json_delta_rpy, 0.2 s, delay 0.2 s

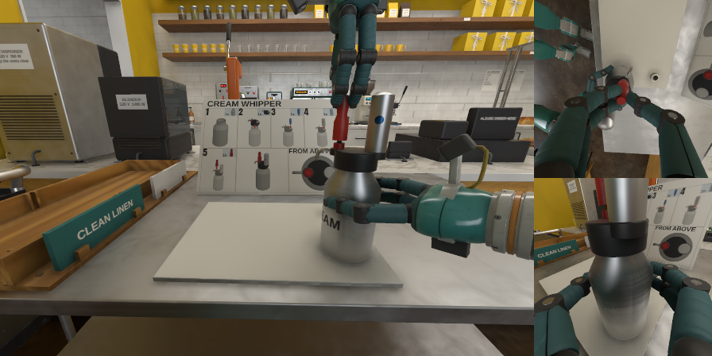R 522 47 103, 46 87 -15, 88 -47 0, 72, tips 0 -47 145, 12 41 146, -12 42 146. L 526 77 246, -4 -1 -100, 93 37 -4, 5, tips 0 13 145, 12 -10 146, -12 -10 146. Base. Head 25 17. Camera 192 39 223, 87 40 -29, 42 -91 0

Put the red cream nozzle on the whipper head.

{"right": {"grip": 0.45}, "left": {"position": {"x": 0.0, "y": 0.0, "z": 0.4}, "rotation": {"roll": 0.1, "pitch": 0.1, "yaw": -21.3}, "grip": 0.00, "thumb": {"thumb_x": 0.0, "thumb_y": -1.5, "thumb_z": -0.5}, "index": {"index_x": 0.0, "index_y": 1.0, "index_z": -0.1}, "middle": {"middle_x": 0.0, "middle_y": 1.0, "middle_z": -0.5}}}
